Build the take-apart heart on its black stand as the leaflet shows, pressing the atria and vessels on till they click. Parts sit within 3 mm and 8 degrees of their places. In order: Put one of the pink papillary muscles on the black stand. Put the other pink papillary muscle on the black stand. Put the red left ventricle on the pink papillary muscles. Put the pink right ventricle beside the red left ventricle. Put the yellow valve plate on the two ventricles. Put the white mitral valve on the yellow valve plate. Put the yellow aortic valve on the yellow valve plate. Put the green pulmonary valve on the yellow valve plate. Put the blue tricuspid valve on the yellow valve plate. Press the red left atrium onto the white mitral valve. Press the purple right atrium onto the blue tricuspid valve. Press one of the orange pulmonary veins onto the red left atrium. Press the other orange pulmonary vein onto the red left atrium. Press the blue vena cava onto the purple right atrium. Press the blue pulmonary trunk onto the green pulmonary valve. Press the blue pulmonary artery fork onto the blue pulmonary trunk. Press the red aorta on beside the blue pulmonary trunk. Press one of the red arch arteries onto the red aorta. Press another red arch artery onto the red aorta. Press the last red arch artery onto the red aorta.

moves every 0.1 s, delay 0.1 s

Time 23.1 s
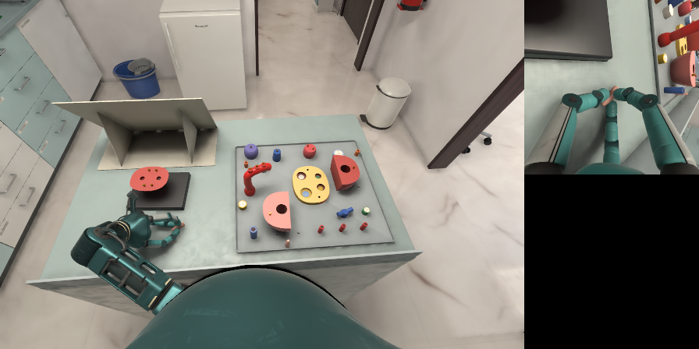C554 R436675328561570538575464445009t500487653i510506653m487507653e470641264 E495554

Rt500502499i497499498m504498498
R500502500t500506498i494496496m508495497
Rt500507498i493496495m509495496
R500502500i492495495
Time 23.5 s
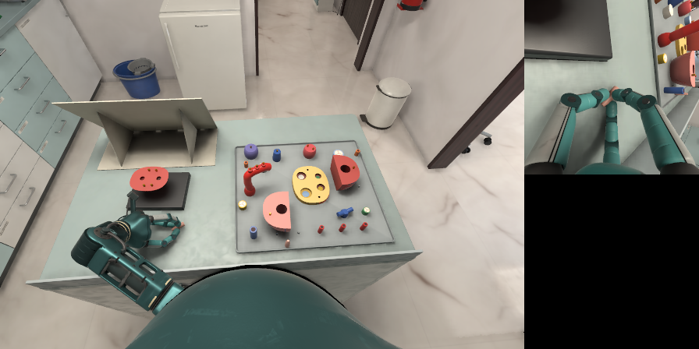C554 R436676328561569538575464445008t500487652i508505653m488507653e470641264 E495554

Ri493496496
hold
R500498500
R501494500
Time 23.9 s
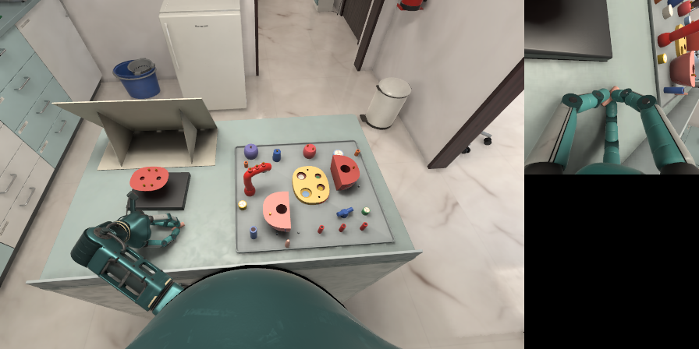C554 R436675328561569538575464445007t500488653i507504652m488507653e470641264 E495554

R500489501
R500485500t500504498i499499499m506497497
R500481500t500502499i499500500
R500481500
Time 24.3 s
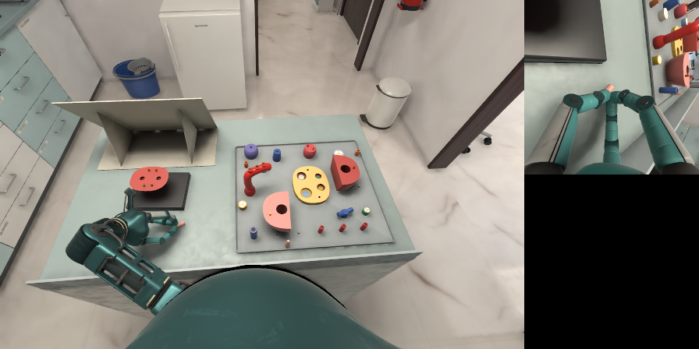C554 R436671328561570538575464445001t500490652i504503650m491505651e469641264 E495554

R500483500t500504501i499500502m502499501
R500487500
R500492500t500505500m503498501
Rt500505499m505497500
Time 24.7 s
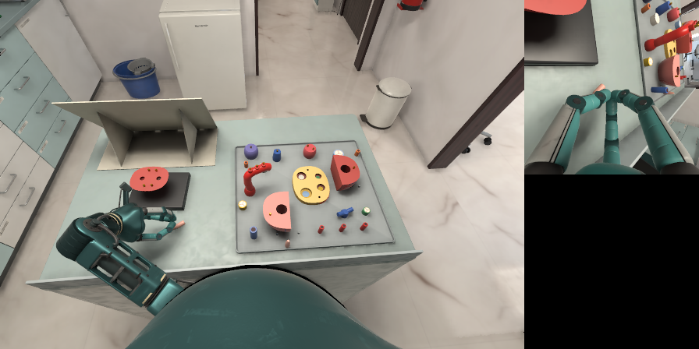C554 R436664328561570538575464445001t500490654i505503653m491505653e468640265 E495554

Rt500505498i496498498m504498498
Rt500509496i491495495m508495495
Rt500510495m509495494
Rt500509496m508495495
R501502502500499500500t500503497i497498497m503498497
R501504503500498500500t500493498i507504499m494503499
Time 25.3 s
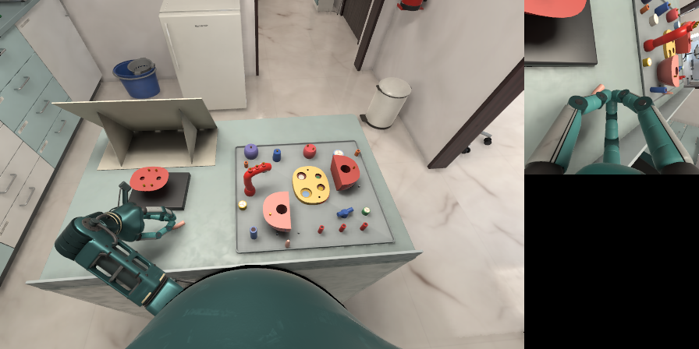C554 R436664328561570538575464445000t500492654i505503653m493504653e467640265 E495554

R501506502500498500500t500487499i513507500m490506500
R501506501m490506500
R501504501500499500500
hold
